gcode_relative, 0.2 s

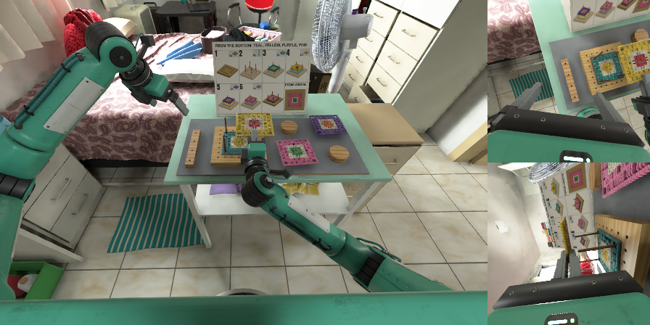R 617 -44 131, 100 0 0, 0 0 -100, 5. L 647 214 222, 39 -19 -90, -43 -90 0, 108. Base. Camera 132 -1 558, 65 -1 -76, -2 -100 0

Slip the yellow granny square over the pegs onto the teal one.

T1 G91 G1 X6.9 Y31.5 Z-4.6 A0.0 B0.0 C0.0 S0.0
T2 G91 G1 X0.3 Y0.6 Z-0.3
